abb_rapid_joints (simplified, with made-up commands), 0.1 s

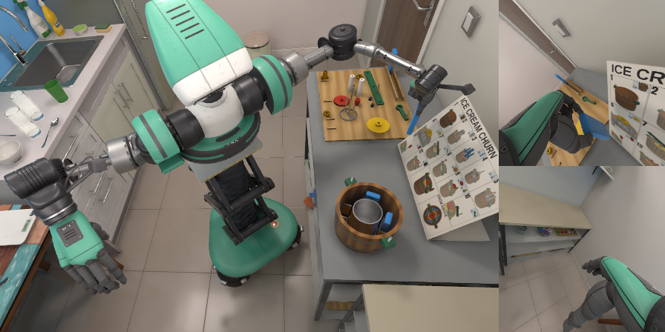R joints 73 102 -23 114 -78 93 -160, 349 -415 430, 0 0 -100, 100 -1 0, 96, tips 15 -12 123, 21 106 124, 4 106 125, -13 107 122, -28 104 102. L joints 19 96 -10 93 63 -111 115, 348 630 232, -1 1 -100, 51 -86 -1, 23, tips 15 -21 124, 15 -74 125, 7 -45 63, -10 -43 56, -22 -42 51. Torso joints 272. Base. Camera 728 -221 1004, -56 24 -80, 54 83 -13
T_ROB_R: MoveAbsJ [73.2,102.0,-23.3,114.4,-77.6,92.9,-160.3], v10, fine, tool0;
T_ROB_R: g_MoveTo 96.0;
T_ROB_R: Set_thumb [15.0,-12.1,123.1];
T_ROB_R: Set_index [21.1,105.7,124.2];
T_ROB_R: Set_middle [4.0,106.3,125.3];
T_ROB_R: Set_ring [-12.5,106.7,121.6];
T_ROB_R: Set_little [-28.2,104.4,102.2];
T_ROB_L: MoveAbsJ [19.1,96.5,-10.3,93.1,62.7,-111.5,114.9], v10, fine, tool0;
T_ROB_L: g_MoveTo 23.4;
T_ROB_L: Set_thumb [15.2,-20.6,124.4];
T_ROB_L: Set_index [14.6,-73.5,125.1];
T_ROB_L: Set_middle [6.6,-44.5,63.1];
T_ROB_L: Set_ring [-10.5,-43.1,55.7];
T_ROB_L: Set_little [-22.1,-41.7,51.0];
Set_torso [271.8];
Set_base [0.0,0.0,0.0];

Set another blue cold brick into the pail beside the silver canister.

T_ROB_R: MoveAbsJ [73.3,101.9,-22.8,114.9,-77.5,93.3,-159.8], v300, fine, tool0;
T_ROB_R: Set_thumb [14.9,-12.0,123.1];
T_ROB_L: MoveAbsJ [20.5,97.8,-12.9,93.0,64.0,-110.0,115.1], v500, fine, tool0;
T_ROB_L: g_MoveTo 8.5;
T_ROB_L: Set_thumb [16.0,-34.3,121.6];
T_ROB_L: Set_index [16.2,-60.1,122.4];
T_ROB_L: Set_middle [6.6,-44.6,63.1];
T_ROB_L: Set_ring [-10.7,-43.5,55.4];
T_ROB_L: Set_little [-21.7,-41.6,51.0];
Set_base [10.4,-18.3,-4.5];
